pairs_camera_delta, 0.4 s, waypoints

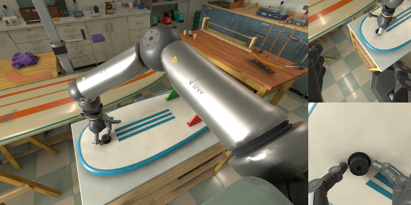R -230 161 692, 1 72 69, 32 -65 68, 44, tips 0 -32 145, 23 102 129, 0 30 147, -23 99 132. L -395 108 296, 6 13 99, 98 16 -8, 126, tips 0 76 145, 23 -74 147, 0 -74 147, -23 -74 147. Base. Head -27 43. Camera 653, 0 -72 -69

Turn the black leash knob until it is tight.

R: position x=+1 y=+0 z=+0 rotation rx=-0.2 ry=-1.8 rz=-1.4 grip=-5 thumb thumb_x=+0 thumb_y=+4 thumb_z=+0 index index_x=+0 index_y=+0 index_z=+0 middle middle_x=+0 middle_y=-3 middle_z=+0 ring ring_x=+0 ring_y=+4 ring_z=-3 | L: position x=+0 y=+0 z=+0 | base forward=+0 left=+0 turn_left=+0.0 | head pan=+0.1 tilt=+0.0
